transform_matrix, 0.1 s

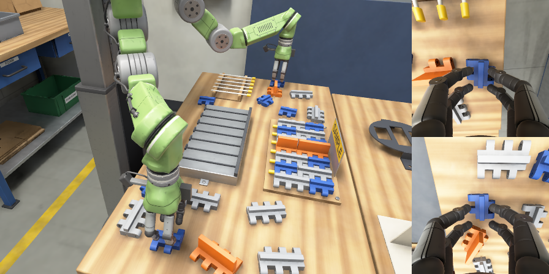R 280 -523 909, 0 0 -100, -3 100 0, 32, tips 18 -24 147, 18 24 147, -18 24 147, -18 -24 147. L 495 410 894, 0 0 -100, 11 99 0, 26, tips 18 21 147, 18 -22 146, -18 -22 146, -18 22 146. Base. Camera 437 -896 1434, -17 80 -58, 97 23 3
right matrix: -1.000 -0.026 0.002 0.280 -0.026 1.000 -0.002 -0.523 -0.002 -0.002 -1.000 0.909; gripper: 0.032; thumb: 0.018 -0.024 0.147; index: 0.018 0.024 0.147; middle: -0.018 0.024 0.147; ring: -0.018 -0.024 0.147
left matrix: -0.994 0.113 -0.001 0.495 0.113 0.994 -0.004 0.410 0.000 -0.004 -1.000 0.894; gripper: 0.026; thumb: 0.018 0.021 0.147; index: 0.018 -0.022 0.146; middle: -0.018 -0.022 0.146; ring: -0.018 0.022 0.146
base: 0.000 0.000 0.000

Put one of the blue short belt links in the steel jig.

right index: 0.018 0.024 0.146; middle: -0.018 0.024 0.146; ring: -0.018 -0.024 0.146
left matrix: -0.994 0.112 0.000 0.495 0.112 0.994 -0.003 0.411 0.000 -0.003 -1.000 0.877; gripper: 0.019; thumb: 0.018 0.016 0.147; index: 0.018 -0.018 0.146; middle: -0.018 -0.018 0.146; ring: -0.018 0.018 0.146
